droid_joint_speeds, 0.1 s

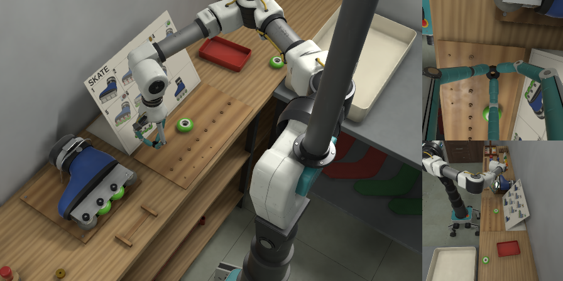R joints 88 37 -104 99 -95 75 -92, 478 -94 124, 0 0 -100, 90 -43 0, 16, tips 0 -13 198, 12 7 199, -13 10 200. Torso joints 444. Base. Camera -178 689 1487, 30 -52 -80, -84 -55 4

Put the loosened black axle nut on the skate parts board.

[-0.09, 0.37, 0.04, 0.18, -0.15, -0.07, 1.60, 1.00, 0.000, 0.000, 0.000, 0.000, 0.000, 0.000, 0.000, 0.000, 0.000, 0.000, 0.000, 0.000, 0.00]
